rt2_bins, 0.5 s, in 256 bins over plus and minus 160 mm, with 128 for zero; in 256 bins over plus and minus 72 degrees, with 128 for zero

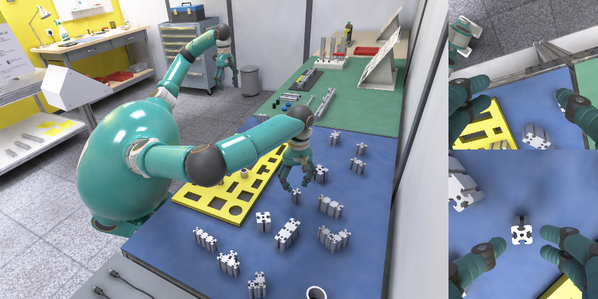R 555 -332 76, 0 0 -100, -100 -4 0, 34, tips 0 -26 146, 12 25 147, -12 25 146. L 421 286 210, -1 0 -100, 84 54 -1, 67, tips 0 43 145, 12 -41 147, -12 -41 147. Base. Camera 317 -961 655, 3 84 -55, 99 -11 -11

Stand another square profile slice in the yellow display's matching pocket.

0 129 129 105 128 128 129 186 128 128 128 128 128 128 128 128 128 128 128 128 128 128 128 119 128 128 128 128 128 128 128 128 128 128 128 128
